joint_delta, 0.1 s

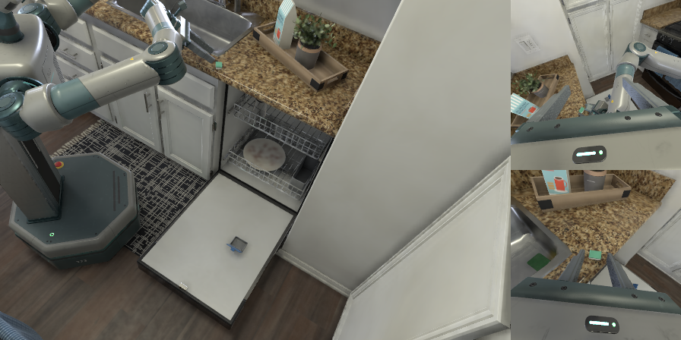R joints 109 0 -95 99 58 -97 -75, 669 102 964, 78 -11 -62, -14 -99 0, 54. L joints 104 39 -36 105 -77 89 17, 524 114 1278, 44 -73 -52, -87 -49 -4, 128. Torso joints 504. Camera 437 -1049 1760, 26 56 -79, 96 -25 14

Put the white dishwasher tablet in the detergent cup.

R482504484480478524489500
